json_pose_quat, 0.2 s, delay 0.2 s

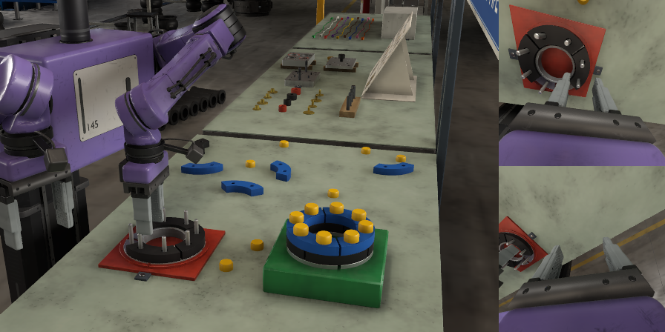R 350 -421 181, 0 0 -100, -16 -99 0, 76. L 363 -184 93, 1 0 -100, 26 -97 0, 44. Base. Camera 1011 -991 595, -45 82 -36, 88 48 0
{"right": {"position": [0.350, -0.421, 0.181], "rotation": [0.001, -0.997, 0.082, 0.000], "gripper": 0.076}, "left": {"position": [0.363, -0.184, 0.093], "rotation": [0.001, 0.992, 0.129, 0.004], "gripper": 0.044}, "base": [0.000, 0.000, 0.000]}

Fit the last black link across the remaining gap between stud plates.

{"right": {"rotation": [0.000, -0.997, 0.082, -0.001]}, "left": {"position": [0.363, -0.184, 0.114], "rotation": [-0.002, 0.992, 0.129, -0.002]}}
